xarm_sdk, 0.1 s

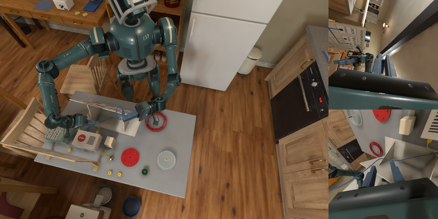R 487 -340 283, -8 67 -74, -26 -73 -64, 40. L 584 -154 441, 30 -93 23, 1 24 97, 11. Base. Camera 951 -93 1151, -45 17 -88, 28 96 4
right.set_servo_cartesian([487.3, -339.8, 283.2, -139.2, 13.7, -8.3])
right.set_gripper_position(308)
left.set_servo_cartesian([583.7, -154.0, 440.7, 76.9, 4.6, 16.6])
left.set_gripper_position(82)
base.move(0.0, 0.0, 0.0)

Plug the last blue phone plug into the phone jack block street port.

right.set_servo_cartesian([505.0, -314.6, 320.9, -130.0, 12.1, -4.2])
left.set_servo_cartesian([583.8, -153.9, 440.8, 76.9, 4.6, 16.6])
left.set_gripper_position(0)
base.move(0.0, 0.1, 0.0)
